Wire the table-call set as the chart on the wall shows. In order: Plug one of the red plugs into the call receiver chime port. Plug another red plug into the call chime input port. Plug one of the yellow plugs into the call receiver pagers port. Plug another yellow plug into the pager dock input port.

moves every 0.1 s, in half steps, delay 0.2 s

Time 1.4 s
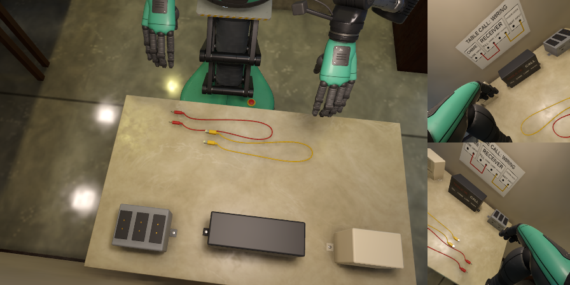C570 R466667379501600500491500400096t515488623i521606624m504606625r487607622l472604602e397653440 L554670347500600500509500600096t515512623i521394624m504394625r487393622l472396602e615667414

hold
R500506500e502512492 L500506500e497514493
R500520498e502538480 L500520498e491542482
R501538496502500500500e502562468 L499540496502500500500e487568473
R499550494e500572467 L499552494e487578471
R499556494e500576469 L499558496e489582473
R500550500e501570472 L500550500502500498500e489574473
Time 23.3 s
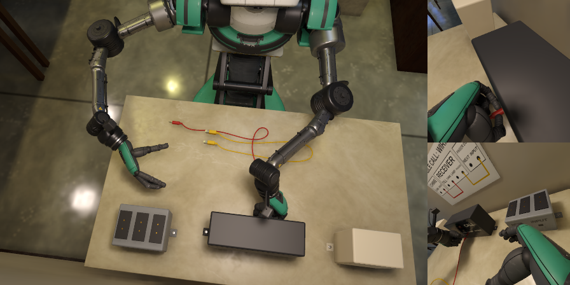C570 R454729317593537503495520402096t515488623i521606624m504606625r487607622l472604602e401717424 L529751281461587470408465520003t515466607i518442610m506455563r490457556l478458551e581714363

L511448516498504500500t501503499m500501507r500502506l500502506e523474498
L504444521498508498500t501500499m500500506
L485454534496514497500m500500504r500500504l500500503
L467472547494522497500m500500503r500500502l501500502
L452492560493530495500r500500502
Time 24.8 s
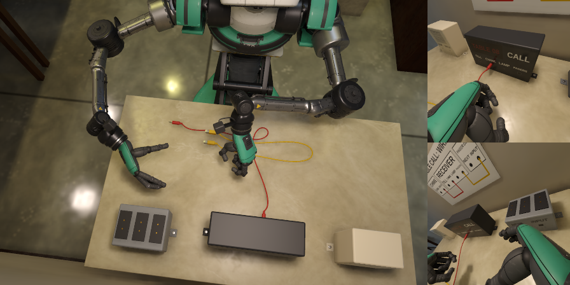C570 R454728317593537503495520402096t515488623i521606624m504606625r487607622l472604602e401717424 L501739323454587484440483578013t517473606i517433608m506457574r490460566l479461559e589714364

L436508577491538494500
L437508575493538495500
L437506575493538495500e464494499
L436506577491538494500e460490498
L437506575491538496500e457494500
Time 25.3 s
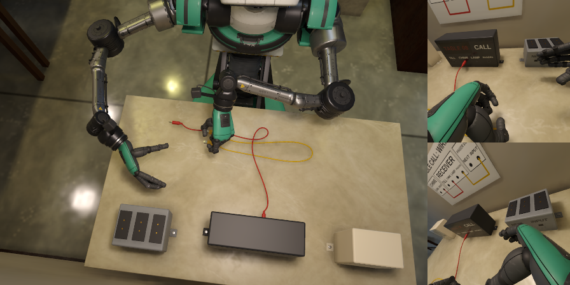C570 R454729317593537503495520402096t515488623i521606624m504606625r487607622l472604602e401717424 L483741344455589493471493595013t517473606i517433608m506457574r490460566l479461559e581714364

L442512568491536496500e459500502
L450516560493532497500e464500505
L463526542494526497500
L479532524496518497500
L492530511498510500500
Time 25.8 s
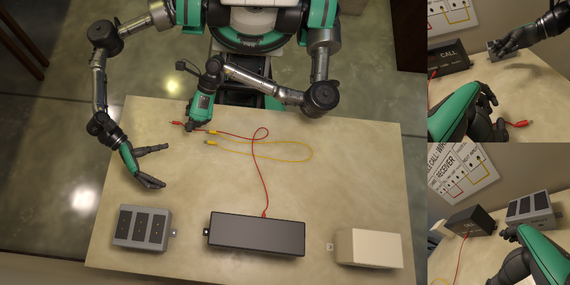C570 R454728317593537503495520402096t515488623i521606624m504606625r487607622l472604602e401717424 L467744363458591500504502600013t517473606i517433608m506457574r490460566l479461559e570713364

L500520502498506500500
L502510500
L500502500
hold
hold
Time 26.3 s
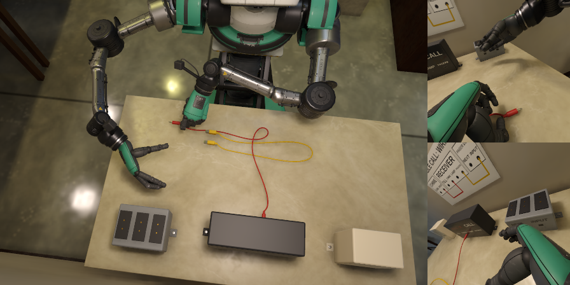C570 R454729317593537503495520402096t515488623i521606624m504606625r487607622l472604602e401717424 L465751367459591502514504599013t517473606i517433608m506457574r490460566l479461559e569715365

L488508500
L475516501
L471526503502500500500
L475530501
L485526501
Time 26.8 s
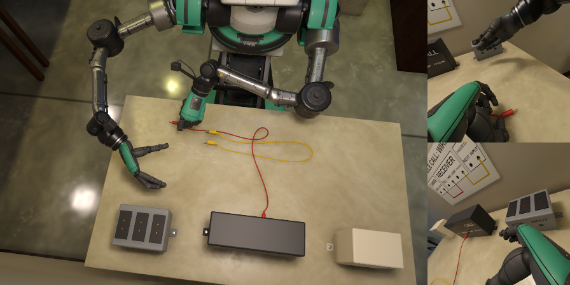C570 R454728317593537503495520402096t515488623i521606624m504606625r487607622l472604602e401717424 L461753367459591502514504599013t517473606i517433608m506457574r490460566l479461559e567716365

L496516499e496500501
L500506500
hold
hold
hold
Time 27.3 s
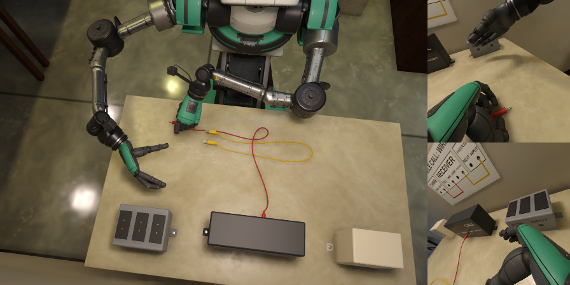C570 R454728317593537503495520402096t515488623i521606624m504606625r487607622l472604602e401717424 L458758367459591503514503599013t517473606i517433608m506457574r490460566l479461559e564718366

L500502500
L500504500
L502508500
L502508500
L500508500
L500508500
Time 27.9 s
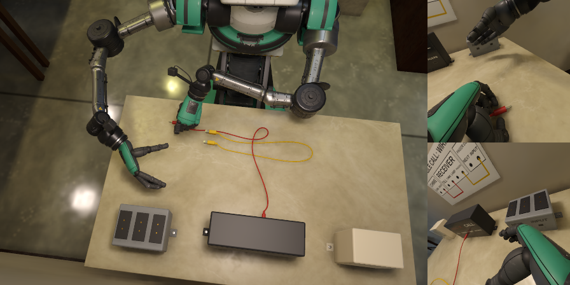C570 R454728317593537503495520402096t515488623i521606624m504606625r487607622l472604602e401717424 L458760367459591503514503599013t517473606i517433608m506457574r490460566l479461559e564719366

L500500500
L500498500
hold
hold
hold
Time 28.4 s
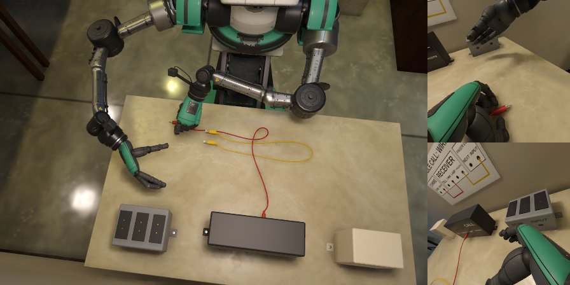C570 R454729317593537503495520402096t515488623i521606624m504606625r487607622l472604602e401717424 L458760367459591503514503599013t517473606i517433608m506457574r490460566l479461559e564719366

hold
Lt500499500i500502500
Lt500495500i500505500
hold
Li500505500
Li500505500
Lt500499500i500505500
Lt500498500i500505500
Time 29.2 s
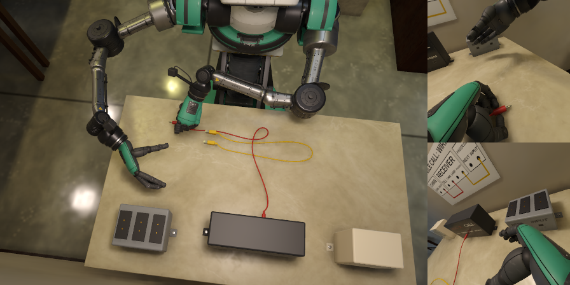C570 R454728317593537503495520402096t515488623i521606624m504606625r487607622l472604602e401717424 L458760367459591503514503599006t517468606i518438608m506457574r490460566l479461559e564719366

Lt501497500i501505500
Lt500496500i500503500
Lt500500499i500502498
Lt500498498i501504497m500500498r500500498l500500498
L500502500t501495497i502506496m500500497r500500497
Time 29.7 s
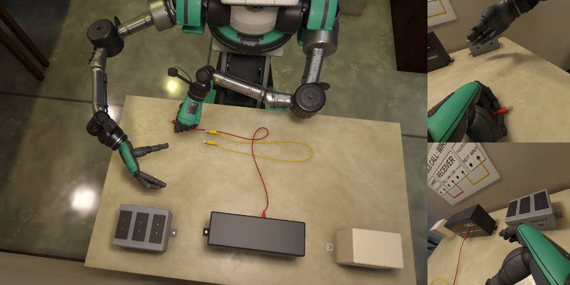C570 R454728317593537503495520402096t515488623i521606624m504606625r487607622l472604602e401717424 L458760367459591503514503599001t518466607i518443609m506457574r490460566l479461559e564719366

Li501505497m500500497r500500497l501500497
Lt501494497i501506497m500500497r500500497
L498502502m500500497r500500497l501499498
Lm500500497r500500497l500500498
Lm500500497r500500497l500500498
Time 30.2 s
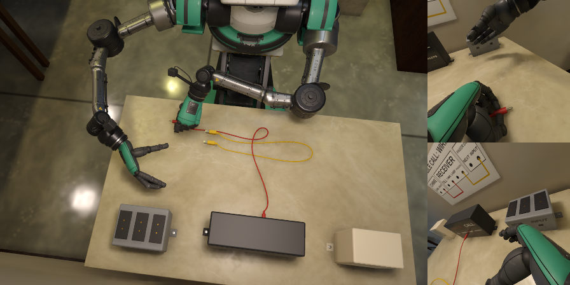C570 R454728317593537503495520402096t515488623i521606624m504606625r487607622l472604602e401717424 L458760367459591503514503599000t518466606i519444607m506457570r490460562l479461556e564719366

hold
Li501507497m500500497r500499498l500499498
hold
hold
L500494500500498500500t501493497i501508496m500499498r499499499l500499498
R502498500 L502484500500496500500t501488494i502512493m500499499l500499499
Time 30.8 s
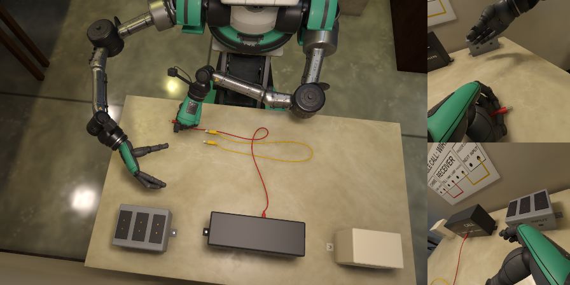C570 R454728317593537503495520402096t515488623i521606624m504606625r487607622l472604602e401717424 L458760367459591503514503599000t518465606i519444608m506457565r490459558l479459553e564719366

R506498501 L511470494502494502500t501486492i502514491m500499499r500499499
R508498500500498502500 L525464486502488502500t501485492i503514491r500499499
R510498500 L550472475504482503500l500500499
R515498499498498502500 L570482465506476503500t501487493i502513492r500499499e557496491
R516496499497498504500 L584490457507472505500t501488494i502512493e571498493
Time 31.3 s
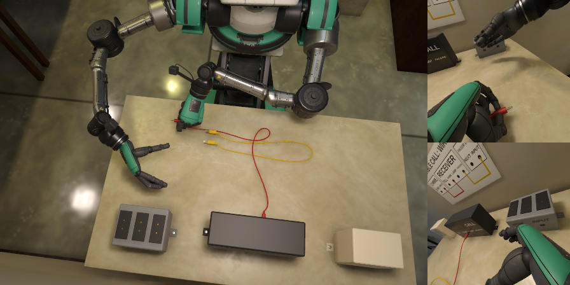C570 R455728317593537504496520402096t515488623i521606624m504606625r487607622l472604602e402717423 L462754365458591500507503600000t518465606i519444608m506455563r490458557l478458552e565718366

R520496500497498504500 L591494452505472505500t501487493i502513492e578502497
R522494500497498504500 L595498451506472503500t502485492i502515491e579506501
R525496499497498506500 L595498451507470503500e578506507
R527494497495498505500 L595498449507470505500e577502511
R531494498495496505500 L593496451507470505500e577500515
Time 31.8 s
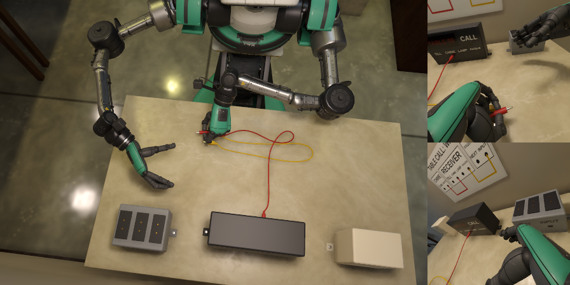C570 R461728317591540505497518402096t515488623i521606624m504606625r487607622l472604602e402717422 L486752352454589494481497598000t517465606i519445608m506455563r490457556l478458551e584719365

R533496500497496506500 L593498451507470503500t502489494i503511493m500499499e572502520
R533492498497496506500 L593496451506470503500t501493497i501507496e569498523
R535494499497496506500 L595498453506470503500e566498525
R535496499495496505500 L595496451507470503500e564498527
R533494498495496505500 L593496451507470505500e559494530
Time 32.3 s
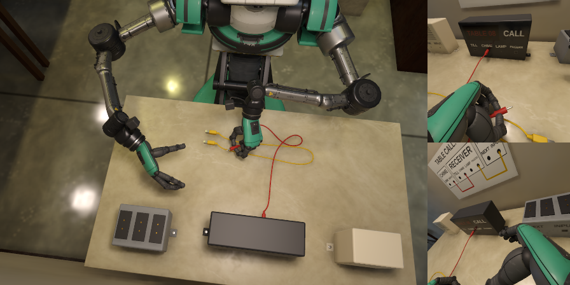C570 R469726316589545506500514401096t515488623i521606624m504606625r487607622l472604602e403716419 L511751338453587486454489588001t517465606i519445609m506454562r490457556l478458551e605719369

R531494498497496506500 L593496451505470505500e555492531
R533494500497496506500 L593496451506470503500e549492530
R535494499495496505500 L593498451506470503500t501492496i502508495e543494529
R533494498495496505500 L593496451505470505500e539492528
R533496498497496506500 L593496451507470505500e536492527
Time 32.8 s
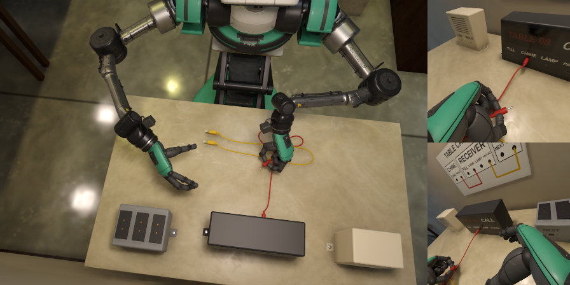C570 R478725316586550508503510401096t515488623i521606624m504606625r487607622l472604602e405716415 L537751324454586479432481571001t517466606i519445609m506454562r490457556l478458551e621718378

R533494498497496506500 L593496451507472503500e530492524
R533492498495496507500 L593496453506472503500e524492521
R531496500495496505500 L593496453505470505500e521492518
R527494499497498504500 L593496451505470505500e515492515
R525496499497498504500 L593496451506470503500e510494510
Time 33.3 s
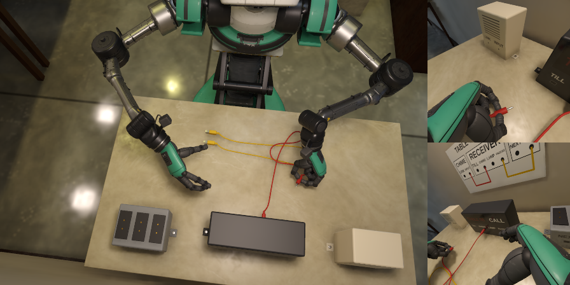C570 R487724315583555509506506400096t515488623i521606624m504606625r487607622l472604602e408715411 L562750310457585471417474549001t518466606i520445609m506454562r490457556l478458551e630715385

R522496500497498504500 L591496452506470503500e505494505
R518498499497498504500 L589498452507470505500
R516494499497498504500 L582500453505472505500t501491495i501509494
R515498499 L562506455504478503500t501489494i501510493
R510498500500498502500 L541508457504482501500t502488493i502511492
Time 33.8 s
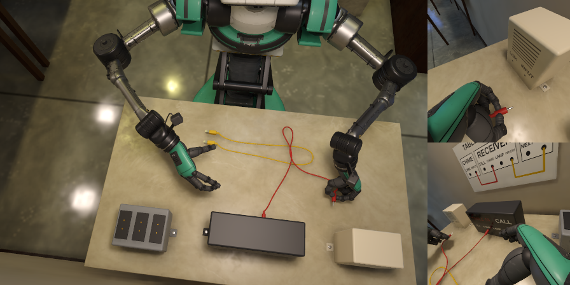C570 R493724315581558509508504400096t515488623i521606624m504606625r487607622l472604602e410714407 L587749296461585465408467522001t518466606i520445609m506454562r490457556l478458551e633714387

R506498499 L519510467502488500500t502486493i503513492
L504508480t502485492i503514491
R502500502 L500504492t502487493i503513492
Lt501491496i502509495
Lt501493497i501507496
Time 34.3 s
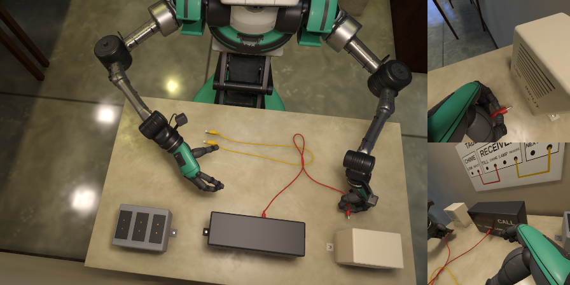C570 R495723315580559510509504401096t515488623i521606624m504606625r487607622l472604602e411714406 L595752288464586463407466511001t518465606i519445608m506454562r490457556l478458551e628715383

hold
hold
R500498500
L500498498
L500498488504500501500
L500498480506502499500t501492496i502508495
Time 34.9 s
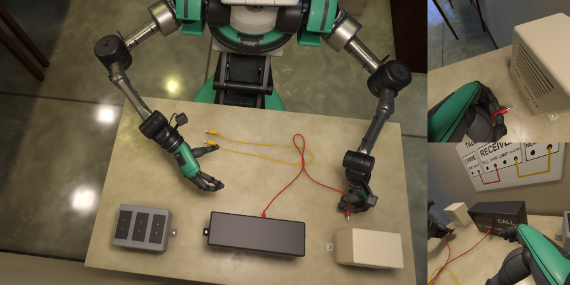C570 R495723315580559510509504401096t515488623i521606624m504606625r487607622l472604602e411714406 L595752287464586463407466511001t518465606i519445609m506454562r490457556l478458551e628715383

L497498471506504499500
L497498471506504499500
L498498479504502499500t501491496
L500498488t501491495i501509494
hold
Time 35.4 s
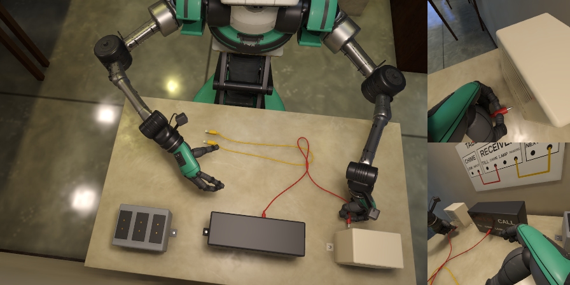C570 R495723315580559510509504401096t515488623i521606624m504606625r487607622l472604602e411714406 L594752281463588469407465512001t518465606i520445609m506454562r490457556l478458551e622714378

hold
hold
L498500498
L498500491500498500500
L498498489
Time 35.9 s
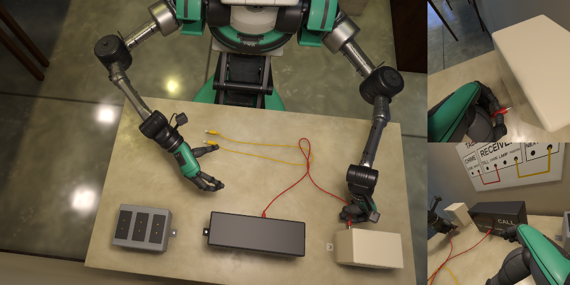C570 R495723315580559510509504401096t515488623i521606624m504606625r487607622l472604602e411714406 L594752280464588469407466511001t518465606i519445608m506454562r490457556l478458551e621714377

L500498492
L499498494
L499498494
hold
hold
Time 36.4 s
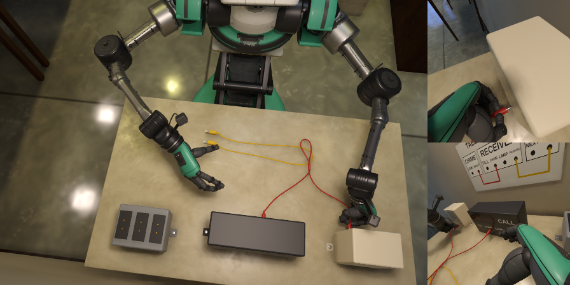C570 R495723315580559510509504401096t515488623i521606624m504606625r487607622l472604602e411714406 L594752278464588469407466511001t518466606i519445608m506454562r490457556l478458551e618713375

Lt501489494i502510493
L497498493t502484491i503515490m500501501
L496498489t503480487i505519486
R500500500 L496498487t503478486i505520484
L495500485
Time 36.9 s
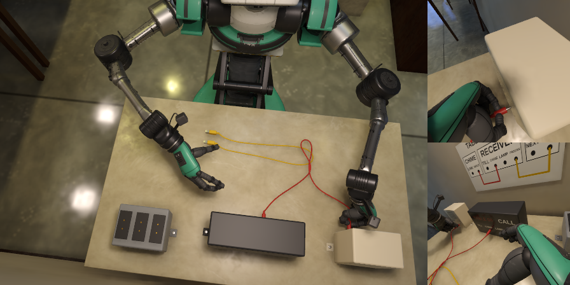C570 R495723315580559510509504401096t515488623i521606624m504606625r487607622l472604602e411714406 L594752277464588469407466510000t517465606i519445608m506455563r490457556l478458551e617713374

L495498485500500500500
L493498484
L493498482
L493498482
hold
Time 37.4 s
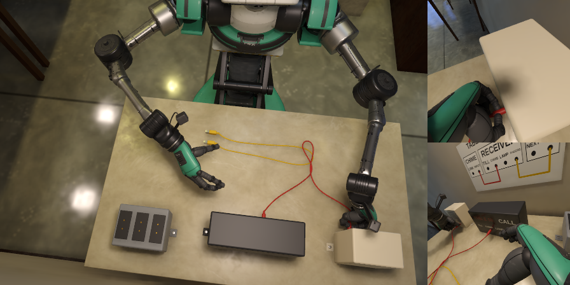C570 R495723315580559510509504401096t515488623i521606624m504606625r487607622l472604602e411714406 L594752275464588469407466510000t515464606i518444609m507455563r490457556l478458551e614713373

hold
L494500491
hold
Lt504484491i504517489
L494500497t501494497i501506497
L494500501t500501500i500499500e506494501
Lt500502500
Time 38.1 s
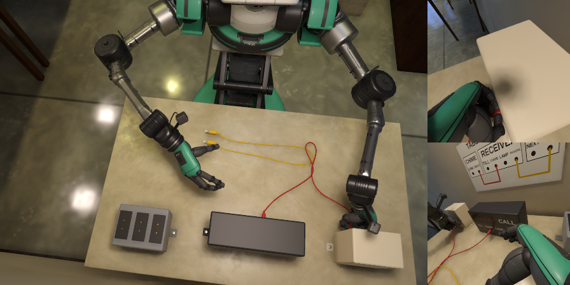C570 R495723315580559510509504401096t515488623i521606624m504606625r487607622l472604602e411714406 L593752274465588468406466510000t515464606i518444609m507455563r490457556l478458551e613713372

L496500499t500503500i500499500
L501492504t500503501i500499500
L504480509t500505500i499494499m500500502r500501501l500501501
L510462512t501507500i499490498m500501506r500503503
L514448513t502504500i499492499m500502507r500502506l501502505
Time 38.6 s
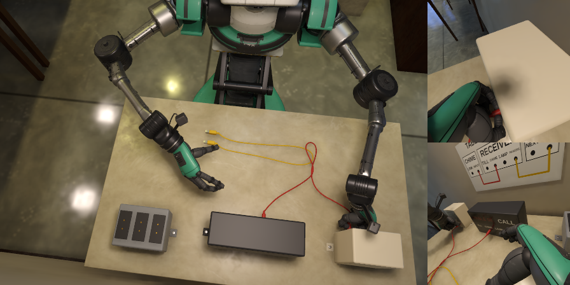C570 R495723315580559510509504401096t515488623i521606624m504606625r487607622l472604602e411714406 L593751274464588468407466510004t514467606i518441609m506455563r490457556l478458551e614712372

L514446511i499497500m500501507r500501504l501501504
L511454508t502500501i500501500m500500505r500500503
L505474505r500500502l500500502
Lm500499502r500500502
Lr500500502l500500502
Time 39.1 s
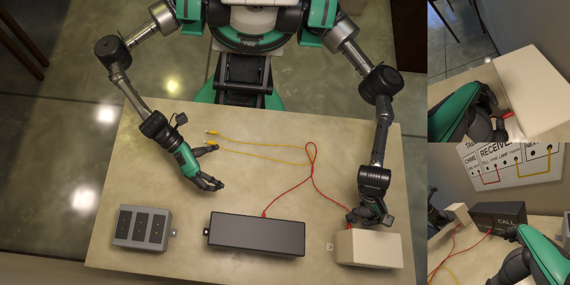C570 R495723315580559510509504401096t515488623i521606624m504606625r487607622l472604602e411714406 L596739277464588468407466510012t516473606i517433608m506457572r490460561l478460555e617708374

Lr500500502
Lr500500502l501500502
Lt500502504i499496506
Lt501512513i498484515
Lt500526517i498470516l500501501
Lt500533512i499468508r500500501
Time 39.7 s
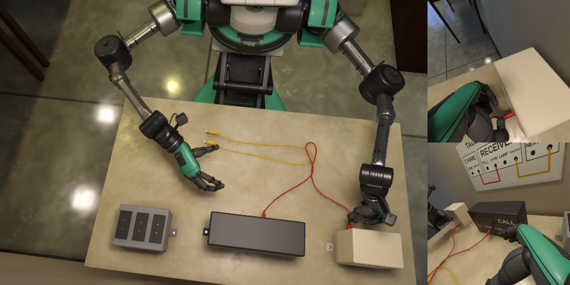C570 R495723315580559510509504401096t515488623i521606624m504606625r487607622l472604602e411714406 L596738277464588469407466510014t517473607i517432609m507456574r490460565l479461559e617707374

Lt498526504l500500501
Lt498513499i501492499
Lt498505498
Lt499502499
hold
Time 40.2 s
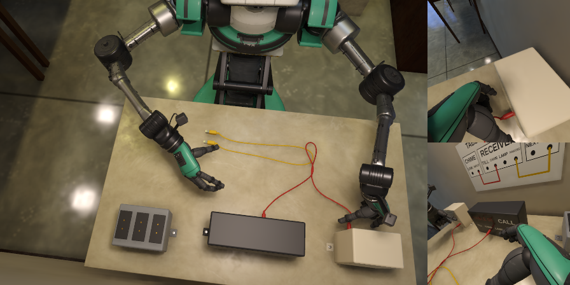C570 R495723315580559510509504401096t515488623i521606624m504606625r487607622l472604602e411714406 L596738277464588469407466510069t516510624i515395624m506456574r490460566l479461560e617707374

Le504482501
Le507470503
L500496500e506468503
Le504470503
Le503470505
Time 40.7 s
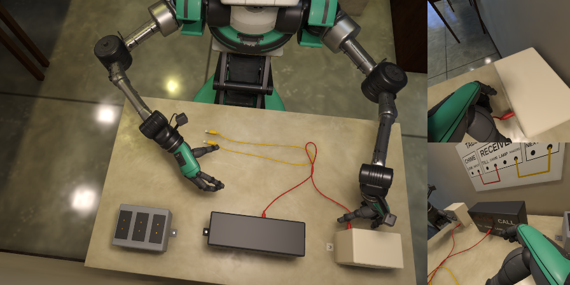C570 R495723315580559510509504401096t515488623i521606624m504606625r487607622l472604602e411714406 L596738277465588469407466510071t515512623i516395624m506456574r490460566l479461560e618704374

Le503472507
hold
hold
hold
hold
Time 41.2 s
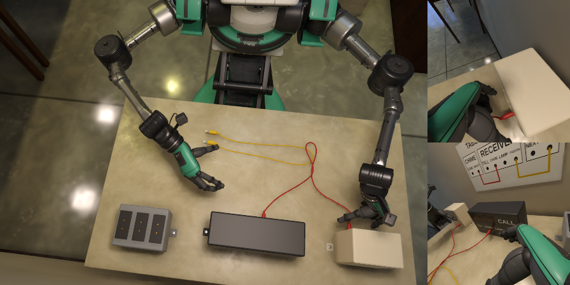C570 R495723315580559510509504401096t515488623i521606624m504606625r487607622l472604602e411714406 L596738277464588468407466510071t515512623i516395624m506456574r490460566l479461560e619697375

hold
hold
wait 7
L500492502t500490501i500504501
L495484505498504500500t500484502i500509502
R496500501 L481480513496512499500t500484501i500512501
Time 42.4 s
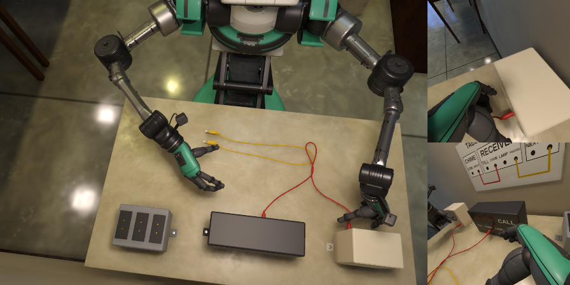C570 R495723315580559510509504401096t515488623i521606624m504606625r487607622l472604602e411714406 L596738277464588469407466510071t515512623i516395624m506456574r490460566l479461560e618697375

R493500503 L467480524496518499500t499486500i499513500
R493500503 L446486538494526499500t499488500i499511500
R491502502502500500500 L427494551490532498500t500487500i500511500e536498527
R489502504 L418502557490536498500t500488500i500512500e534500527
R487502504502500500500 L415504559492538500500t500490500i500511500e526506521
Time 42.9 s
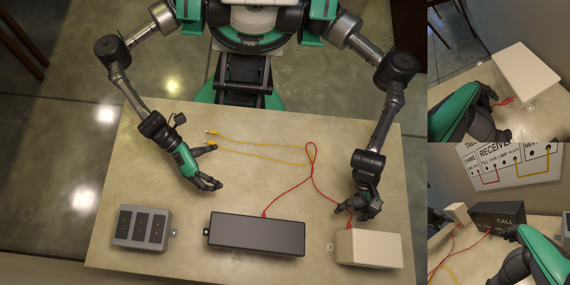C570 R494724315580559510509504401096t515488623i521606624m504606625r487607622l472604602e410714406 L587734284461587471409468527038t515488624i515414626m506456574r490460566l479461560e623697378

R485502503502500500500 L415506559492538500500t500492500i500512500e519506516
R483502503502500500500 L415504559490538498500t500499500i500506500e514502513
R483504505504500501500 L413504559490538498500t501492498i501511498m500500499r500500499l500500499e509504508
R480504506 L413504559490538498500t501500500i500503500m500501500r499500500e504504503
R477508506504500501500 L413506559492538498500t500497500i500503500e502504500
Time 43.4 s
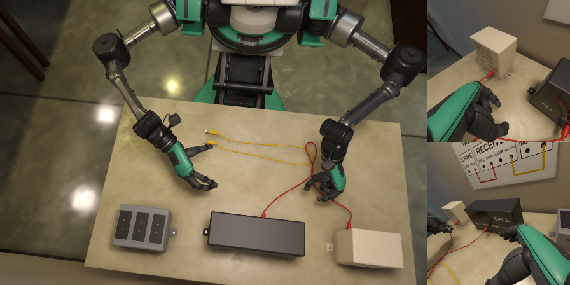C570 R490725316580559511509506401096t515488623i521606624m504606625r487607622l472604602e409714408 L563735300453585477424474559018t515476624i515429626m507456574r490460566l479461560e629697383

R477506506504500501500 L413504559490538500500t500496499i500504499e496500497
R477504506504500499500 L413504559490538500500t502480494i503520493m500500498r500499498l501500498
R477506506504500499500 L413506559490538498500t500499500i500501500m500499500r501500500l501500500
R477506506504500501500 L413504559490538498500t501493499i501506499m500499499r501500499l500500499
R478506506504500501500 L413504559490536498500t499510503i498489503m500500501r500500501l500500501
